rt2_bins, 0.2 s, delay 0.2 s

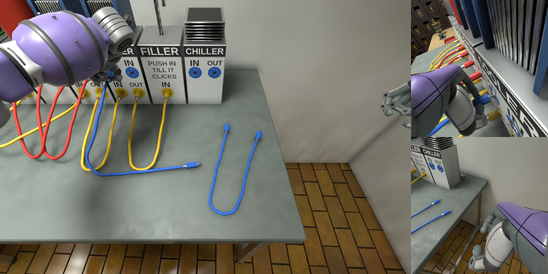R 425 -403 191, -26 42 -87, 96 17 -20, 16, tips 17 25 107, 17 68 108, 6 43 74, -10 40 66. L 659 299 124, 27 -2 -96, -7 -100 0, 4, tips 18 -33 106, 18 -58 108, 6 -46 62, -10 -43 55. Base. Head 0 52. Camera 143 0 500, 62 0 -79, 0 -100 0

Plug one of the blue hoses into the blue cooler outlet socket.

0 128 128 128 128 128 128 214 128 128 128 128 128 128 128 128 128 128 128 128 134 124 129 128 125 127 255 128 128 128 128 128 128 128 128 128 128 128 128 128 128 128 128 128
